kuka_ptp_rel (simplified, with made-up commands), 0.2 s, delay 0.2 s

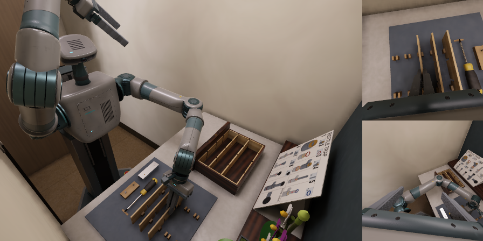R joints 129 7 -34 96 114 -99 -117, 276 89 677, 18 67 -72, 84 -48 -24, 128. L joints 85 13 -90 80 -86 69 -25, 651 -91 52, -1 -36 -93, -100 3 0, 5. Torso joints 668. Base. Camera 914 -410 849, -45 66 -60, 81 58 3

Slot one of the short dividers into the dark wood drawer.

L: PTP_REL {A1 2.85, A2 0.04, A3 1.70, A4 -0.06, A5 2.28, A6 2.72, A7 0.36}
L: GRIP(0.4)
